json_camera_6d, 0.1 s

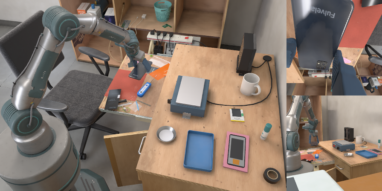R -40 -177 1489, 10 34 93, -89 -39 24, 73. Camera 1115, -6 -69 -72
{"arm": {"position": [-0.040, -0.177, 1.489], "rotation": [-0.450, 0.852, -0.267, -0.888, -0.393, 0.239], "gripper": 0.073}}

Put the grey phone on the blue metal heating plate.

{"arm": {"position": [-0.007, -0.182, 1.447], "rotation": [-0.422, 0.862, -0.280, -0.903, -0.370, 0.219], "gripper": 0.061}}
